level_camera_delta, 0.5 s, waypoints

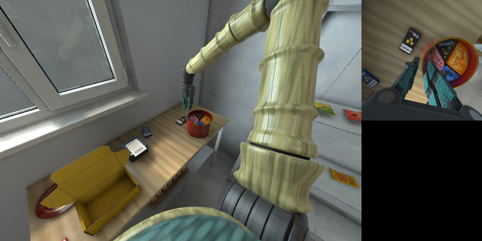R 50 451 726, 3 100 -2, 87 -3 -49, 22. Base. Camera 638, 0 62 78, 100 0 0

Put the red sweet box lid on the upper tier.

R391495413500433500504 B500500500
